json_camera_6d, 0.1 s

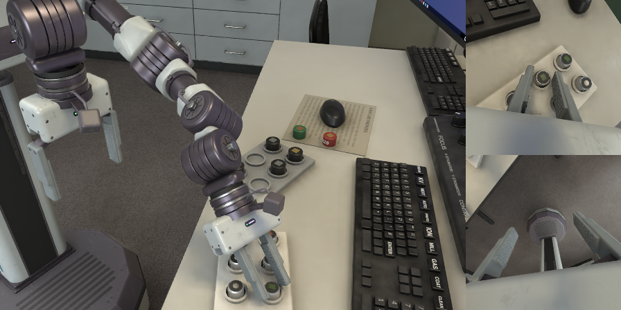R -224 25 651, 0 81 59, -61 46 -64, 104. L 64 208 651, 43 90 -4, -80 36 -49, 33. Camera 579, 0 -81 -59
{"right": {"position": [-0.224, 0.025, 0.651], "rotation": [0.792, 0.359, -0.494, -0.611, 0.465, -0.641], "gripper": 0.104}, "left": {"position": [0.064, 0.208, 0.651], "rotation": [0.426, -0.245, -0.871, -0.796, 0.356, -0.490], "gripper": 0.033}}

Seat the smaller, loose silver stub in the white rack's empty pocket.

{"right": {"position": [-0.224, 0.024, 0.651], "rotation": [0.792, 0.358, -0.495, -0.611, 0.464, -0.642], "gripper": 0.104}, "left": {"position": [0.064, 0.207, 0.650], "rotation": [0.426, -0.245, -0.871, -0.796, 0.356, -0.490], "gripper": 0.035}}
